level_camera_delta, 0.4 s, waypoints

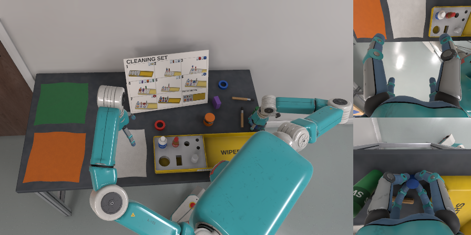R 520 1356 719, -1 100 -2, -65 -2 -76, 18, tips 0 -15 121, 17 0 122, 0 16 122, -15 0 122. L -131 945 463, 0 100 0, 66 0 75, 126, tips 0 73 123, 73 0 123, 0 -73 123, -73 0 123. Base. Camera 2167, 7 87 48, 100 -8 0

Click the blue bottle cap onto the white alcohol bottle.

R488450501500500500485t500530477i458500461m500459460r541500460 L499500501 B500500500
